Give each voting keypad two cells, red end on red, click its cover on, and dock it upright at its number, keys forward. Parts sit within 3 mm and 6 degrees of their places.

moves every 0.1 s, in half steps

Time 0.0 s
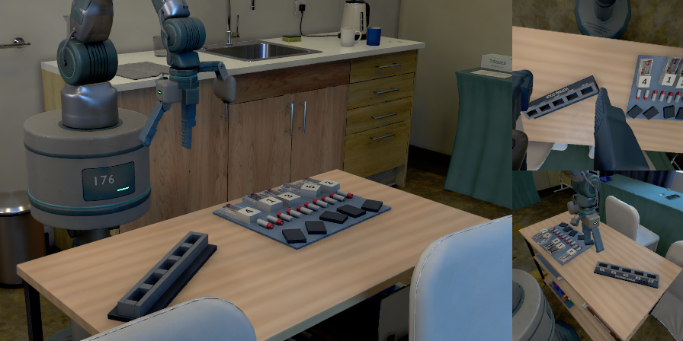C519 R460614629501600499585500553090e413483679

R498498501
R498502501
R498514501e502518499
R498532501e500536500
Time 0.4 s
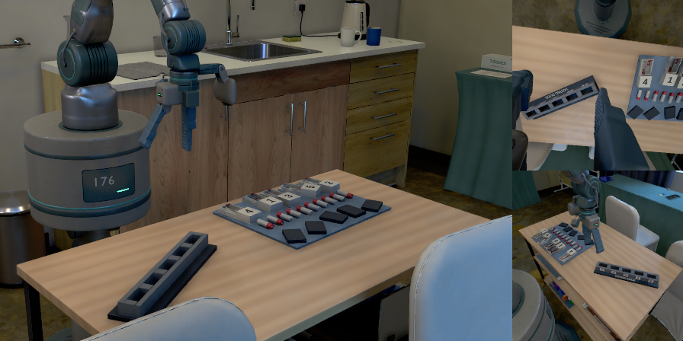C519 R460617629501600500585500553090e413484679

R497546502e502548499
R498554501e507550492
R498550501e505548494
R498544501e503546498
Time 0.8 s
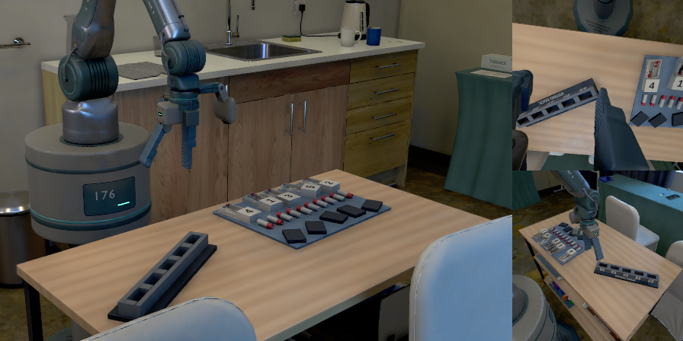C519 R460628629500600500585500553090e414494678

R498540501e502544499
R498540501e502544499
R498536501e498544501
R498524501e495538506
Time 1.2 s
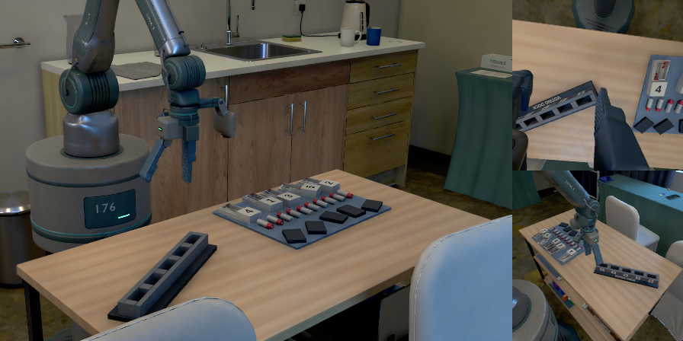C519 R460636629500600500585500553090e414503679

hold
hold
hold
hold
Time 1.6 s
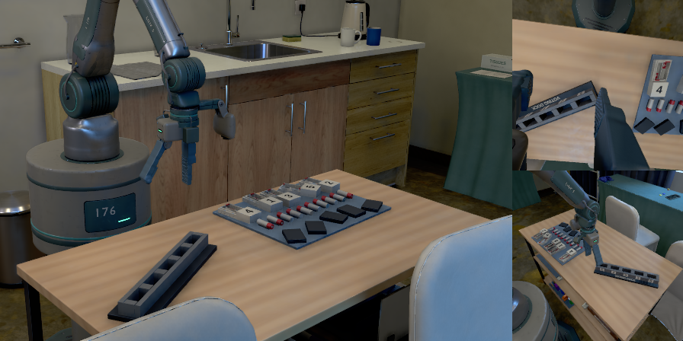C519 R460636629501600499585500553090e413505679

hold
B502499500
B510494500
B521487500
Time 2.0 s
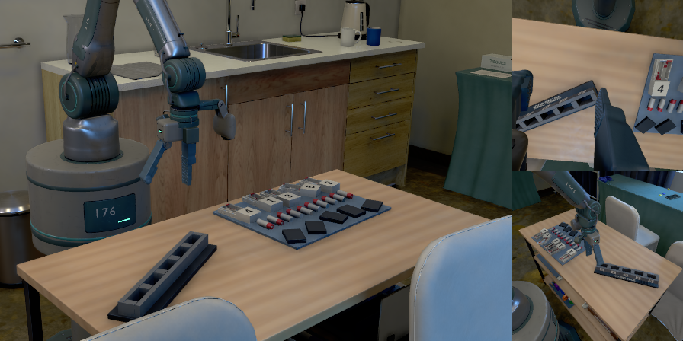C519 R460636627500600499585500553090e413505678

B527482500
B524485500
B512492500
hold
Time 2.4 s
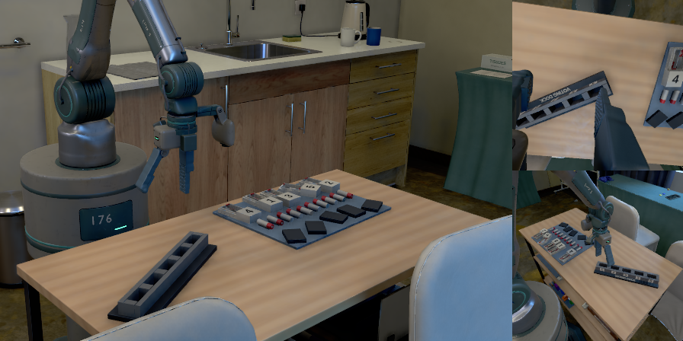C519 R460637616501600500585500553090e413505667

hold
hold
hold
hold
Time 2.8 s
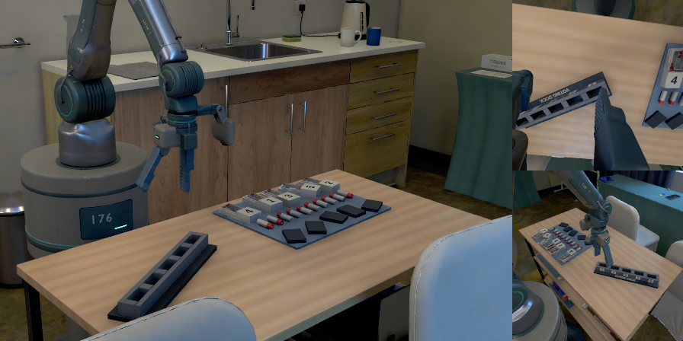C519 R460637617500600500585500553090e413505667

hold
R500498503500498500466
R511498512502488499500
R528498524502472499500
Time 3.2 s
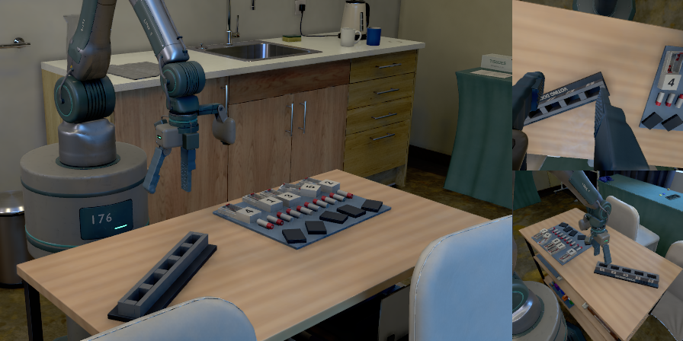C519 R461637618501600500583499556078e413506667

R554498545502446496500
R578498564504424495500
R589506576506412495500
R593516578509408496500
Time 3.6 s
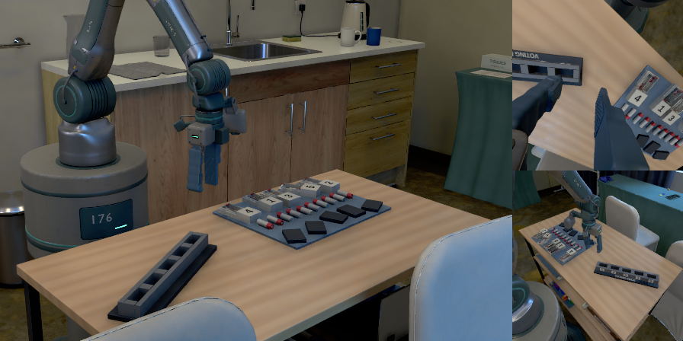C519 R478638632502600504540496592056e419507670

R590536577510408497500
R589552576510410497500
R589562576509410498500
R589562576510410500500
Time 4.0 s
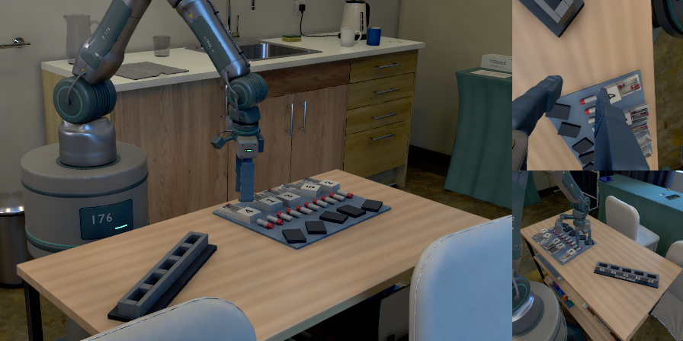C519 R497649647497599510476490596056e436514670

R584560572508414501500
R575554564508422501500
R553540548506442501500
R532526529503464500500
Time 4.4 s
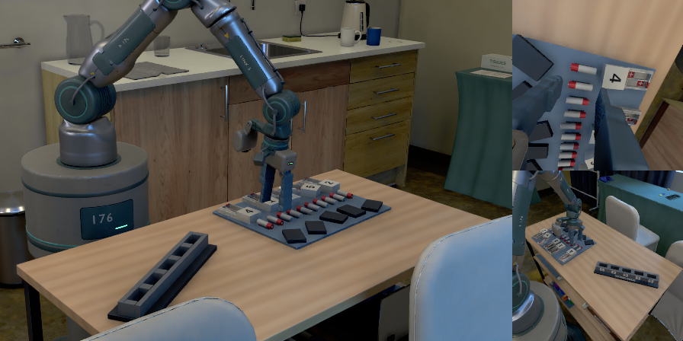C519 R511659659489599511433485573056e453526673

R512514513502484499500
R504506505
hold
hold
R497498500
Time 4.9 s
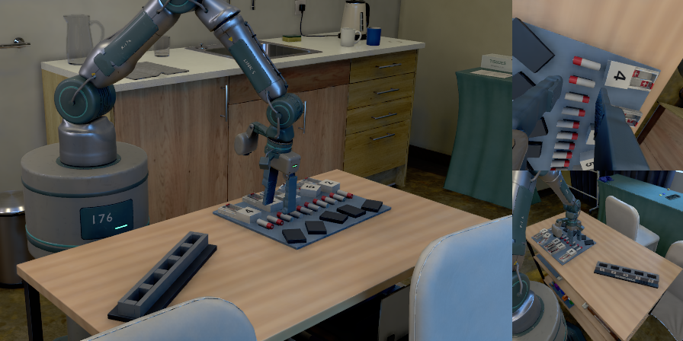C519 R512661660489599511430485570056e456528673

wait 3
R497496500
R496494501
hold
hold
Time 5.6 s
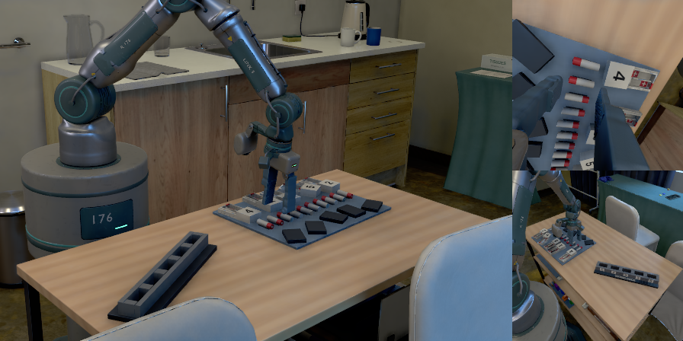C519 R512660660489599511430485570056e455527673

hold
R501512502
R502526503500498500500
R502536503
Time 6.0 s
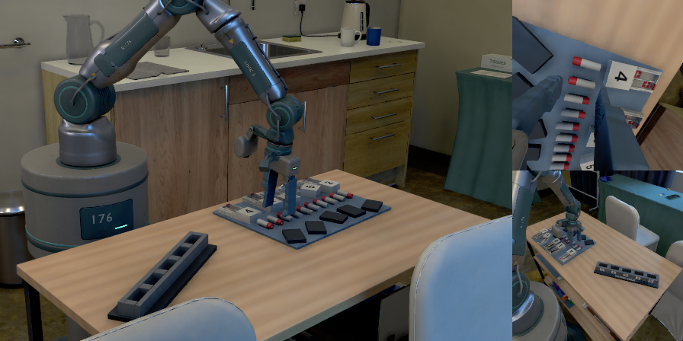C519 R512663660489599511430485570056e457529673

R500534500
R498522501
hold
R497498502
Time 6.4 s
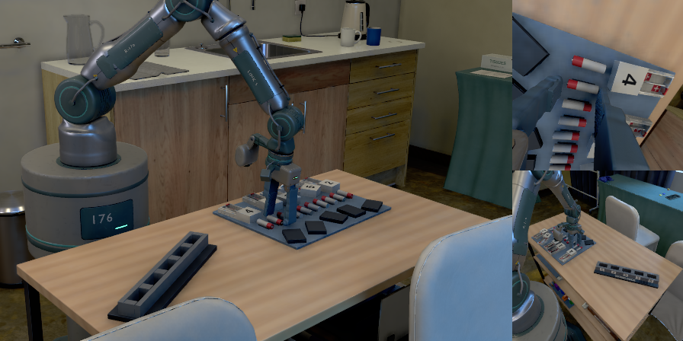C519 R513669660489599511430485569056e460532672

R496498501500500497489
R497498500
R497498500500500500500
hold
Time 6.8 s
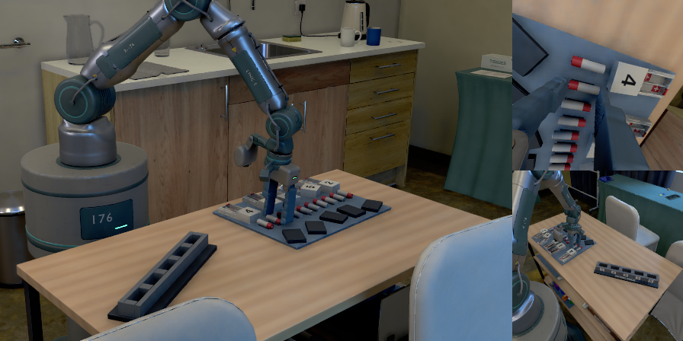C519 R512669660490599511429485569048e459532672

hold
hold
R497476500
R496454501
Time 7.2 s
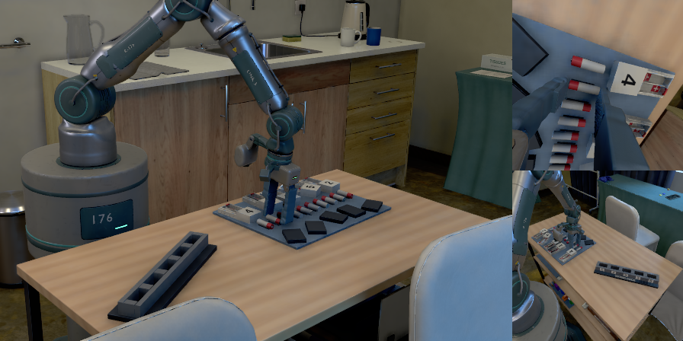C519 R512668660490599511430485569047e459531672

R483444508498500497500
R465452514495498494500
R433472527491496492500
R404494539489494488500
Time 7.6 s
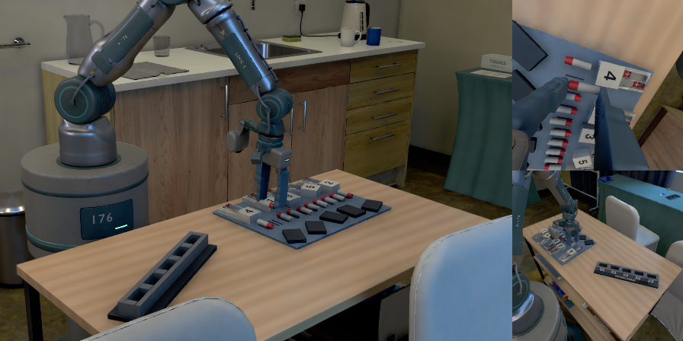C519 R506659663493599508428490569047e450522676

R392510546485492486500
R398514541486492485500
R424512532490494490500
R452508519494498495500
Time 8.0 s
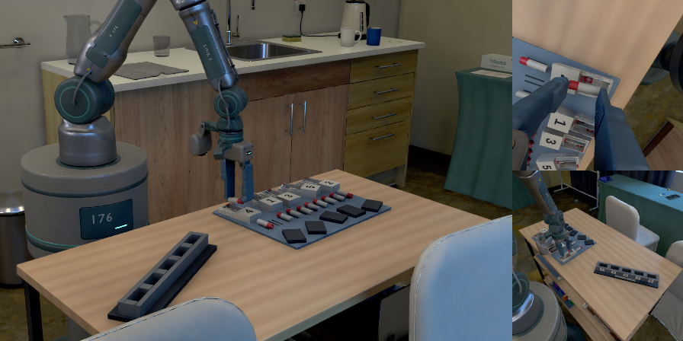C519 R486661671503600498424504565047e439513683

R477506510
R490504503500500500500
hold
hold
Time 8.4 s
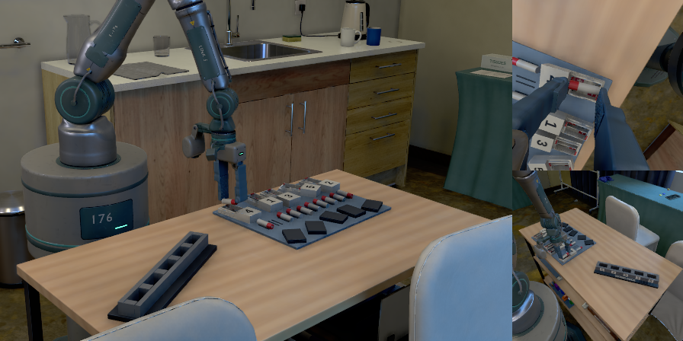C519 R483663672504600497424505565047e438513684

hold
R500504503500498500500
R500510503
R500514503
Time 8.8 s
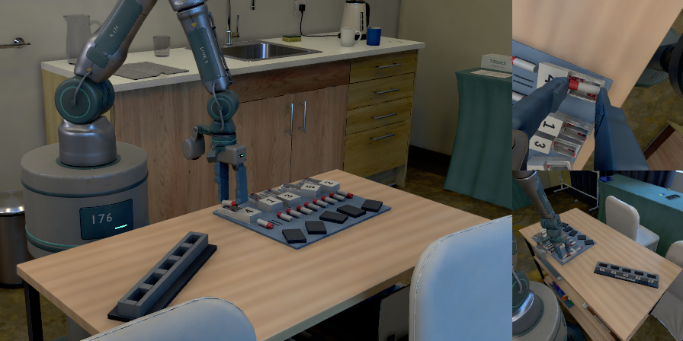C519 R483664673504600497424505565047e440514684

R498512501
R498510501
R498506501500500500503
hold
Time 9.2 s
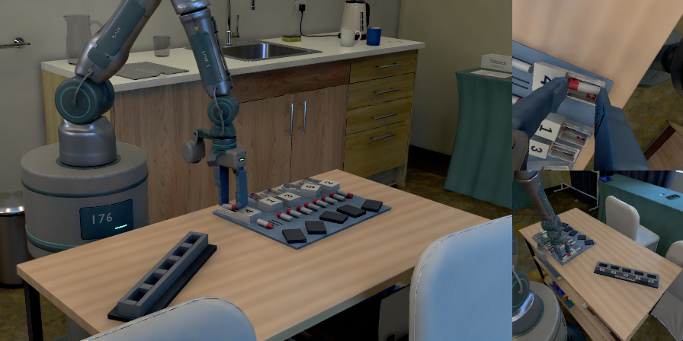C519 R483667673504600497424505565047e442515683

hold
hold
hold
R497498500
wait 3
R497488502500500500506
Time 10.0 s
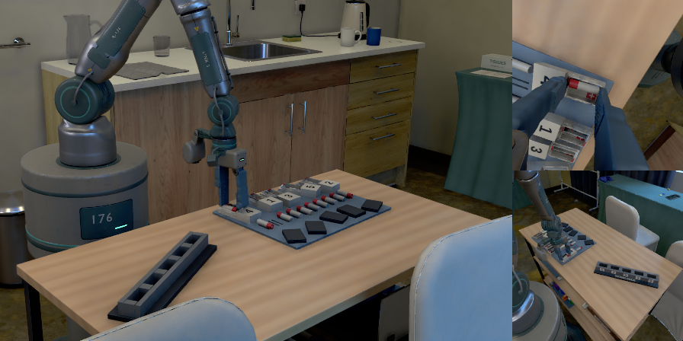C519 R483667673504600497424505565050e442515683

R497478502
R507472500503500500500
R524476495504502502500
R552484486505504506500
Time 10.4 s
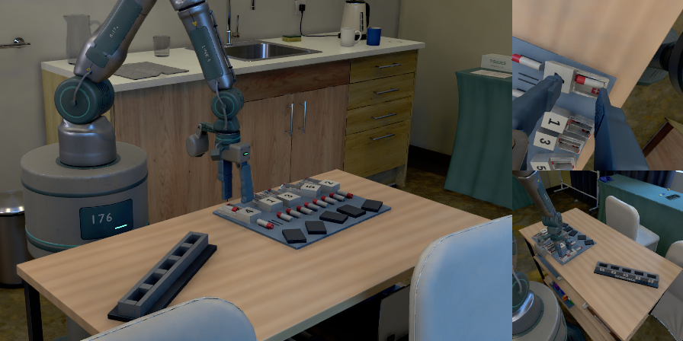C519 R485662673503600498424503565056e440514683

R574494479507506510500
R589498476511506512500
R589500476511506512500
R586500478510506510500
